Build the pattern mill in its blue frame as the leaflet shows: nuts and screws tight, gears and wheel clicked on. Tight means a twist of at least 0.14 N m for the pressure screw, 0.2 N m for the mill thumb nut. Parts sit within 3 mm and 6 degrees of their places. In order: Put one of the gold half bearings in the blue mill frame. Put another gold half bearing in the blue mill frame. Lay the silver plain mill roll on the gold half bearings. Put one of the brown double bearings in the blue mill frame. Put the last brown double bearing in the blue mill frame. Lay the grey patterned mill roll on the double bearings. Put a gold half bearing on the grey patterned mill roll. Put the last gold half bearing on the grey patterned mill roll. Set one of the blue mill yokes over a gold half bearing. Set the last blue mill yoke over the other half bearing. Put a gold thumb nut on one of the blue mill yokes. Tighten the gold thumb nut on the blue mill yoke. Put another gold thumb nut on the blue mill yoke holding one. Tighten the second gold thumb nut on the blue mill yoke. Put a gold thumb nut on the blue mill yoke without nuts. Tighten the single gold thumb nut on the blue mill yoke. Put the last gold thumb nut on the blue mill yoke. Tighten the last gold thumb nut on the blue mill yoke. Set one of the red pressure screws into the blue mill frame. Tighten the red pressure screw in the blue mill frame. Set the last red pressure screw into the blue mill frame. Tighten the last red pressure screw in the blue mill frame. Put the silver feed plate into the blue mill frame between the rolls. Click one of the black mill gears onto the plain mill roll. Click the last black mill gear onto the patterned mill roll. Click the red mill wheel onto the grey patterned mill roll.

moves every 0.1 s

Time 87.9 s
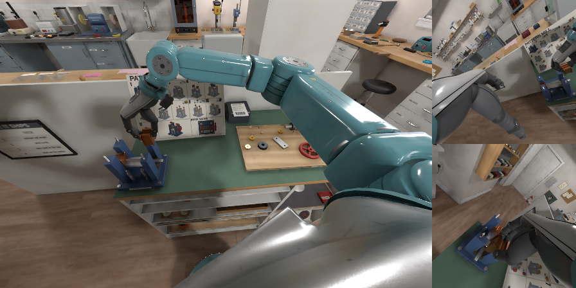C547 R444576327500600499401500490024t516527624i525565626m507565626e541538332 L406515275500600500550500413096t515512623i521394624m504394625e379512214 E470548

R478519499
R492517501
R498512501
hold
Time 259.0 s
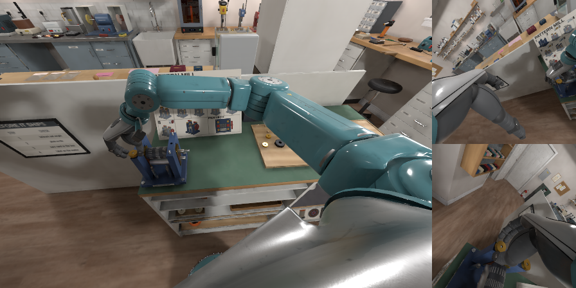C547 R435586317500600500400500500033t515523624i524570625m506571625e530547329 L406515275500600500550500413096t515512623i521394624m504394625e379512214 E470548

R500501501500489500500
R500500500500492500500
hold
hold
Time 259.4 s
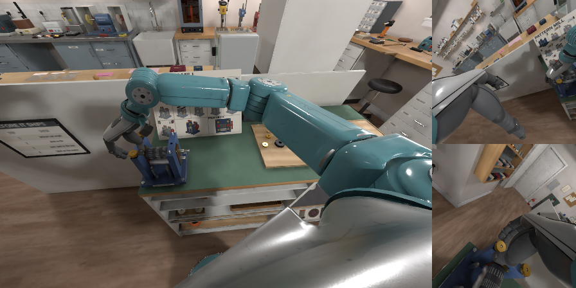C547 R435586317500600500401500487033t515523624i524570625m506571625e530548329 L406515275500600500550500413096t515512623i521394624m504394625e379512214 E470548

R500500500500500500500
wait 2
Rt500505500i500495500m500496500
hold
Rt500505500i500495500m500496500
Rt500500499i500495500m500496500
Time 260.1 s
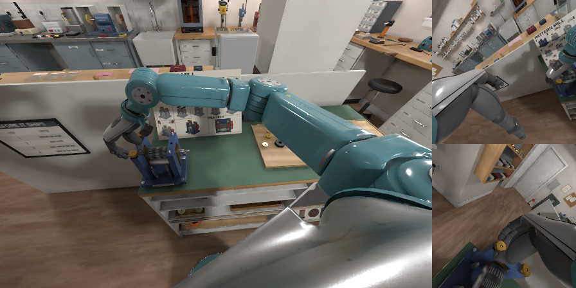C547 R435586317500600500401500487025t515526625i524565625m506567625e530548329 L406515275500600500550500413096t515512623i521394624m504394625e379512214 E470548

Rt500499500i500495500m500496500
Ri500495500m500496500
Ri500494500m500495500
Rt500501500i500499500m500500501
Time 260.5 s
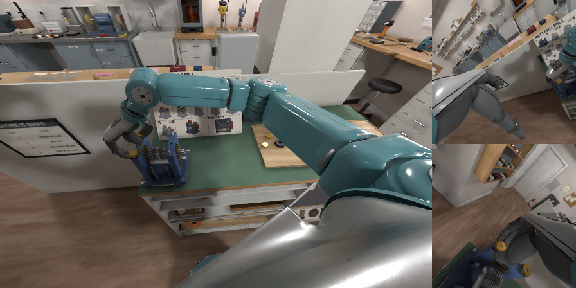C547 R435586317500600500401500487021t515525625i524560626m506562625e530548329 L406515275500600500550500413096t515512623i521394624m504394625e379512214 E470548

Rt501513497i499494498m500496498
Rt502525492i498489495m499490495
Rt503532488i497484493m499485493
Rm499486493
Rt504531488i497483493m499485493
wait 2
